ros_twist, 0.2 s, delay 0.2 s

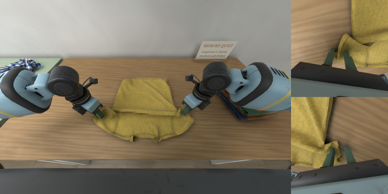R 449 -200 820, 0 8 -100, 54 -84 -7, 31. L 430 222 819, 0 -9 -100, -47 -88 8, 31. Base. Head 0 52. Camera 213 0 1226, 62 0 -79, 0 -100 0

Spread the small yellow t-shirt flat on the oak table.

right_twist: {linear: {x: 0.010, y: -0.019, z: 0.017}, angular: {x: 0.00, y: 0.00, z: 0.00}}
right_gripper: {position: 0.046}
left_twist: {linear: {x: 0.011, y: 0.018, z: 0.018}, angular: {x: 0.00, y: 0.00, z: 0.00}}
left_gripper: {position: 0.046}
cmd_vel: {linear: {x: 0.000, y: 0.000}, angular: {z: 0.00}}
head: {pan: 0.00, tilt: 0.00}
